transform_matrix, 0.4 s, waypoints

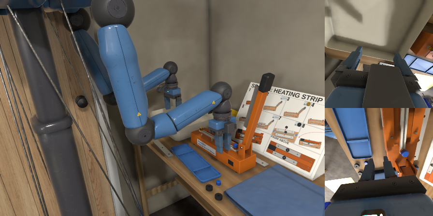R 418 -289 883, 0 -6 -100, 100 -6 0, 28. L 478 134 913, 0 0 -100, 0 -100 0, 94. Base. Camera -166 -844 1347, 48 81 -34, 84 -53 -8
right matrix: 0.062 0.998 -0.001 0.418 0.996 -0.062 -0.059 -0.289 -0.059 0.003 -0.998 0.883; gripper: 0.028
left matrix: 1.000 0.000 -0.001 0.478 0.000 -1.000 0.000 0.134 -0.001 0.000 -1.000 0.913; gripper: 0.094
base: 0.000 0.000 0.000

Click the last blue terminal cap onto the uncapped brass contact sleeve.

right matrix: 0.062 0.998 0.001 0.344 0.998 -0.062 0.001 -0.337 0.001 0.001 -1.000 0.825
left matrix: 1.000 0.000 0.000 0.478 0.000 -1.000 0.000 0.134 0.000 0.000 -1.000 0.913
